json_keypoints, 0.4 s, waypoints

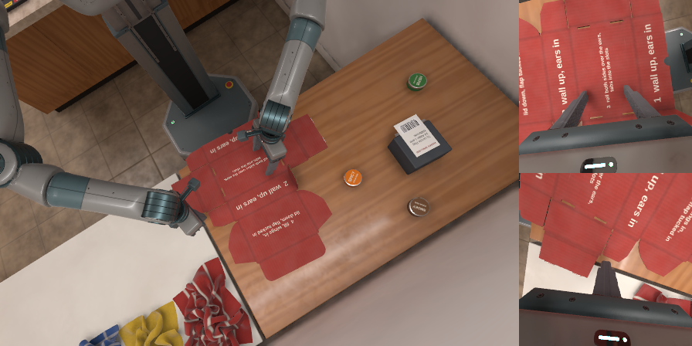R 685 -188 47, 0 2 -100, 98 18 0, 0. L 628 79 18, -4 -29 -96, -99 12 1, 87. Base. Camera 950 29 922, -31 2 -95, 54 83 -16
{"right": {"points": [685.7, -191.2, 166.7, 675.3, -190.1, 46.7, 695.0, -186.6, 46.7]}, "left": {"points": [632.7, 114.2, 132.6, 574.7, 85.3, 18.3, 681.3, 72.9, 17.6]}, "base": [0.0, 0.0, 0.000]}

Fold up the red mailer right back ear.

{"right": {"points": [690.1, -197.3, 153.8, 680.1, -199.1, 33.8, 699.7, -195.3, 33.8]}, "left": {"points": [631.6, 114.6, 119.9, 573.1, 86.2, 5.5, 680.5, 73.6, 4.8]}, "base": [0.0, 0.0, -0.001]}
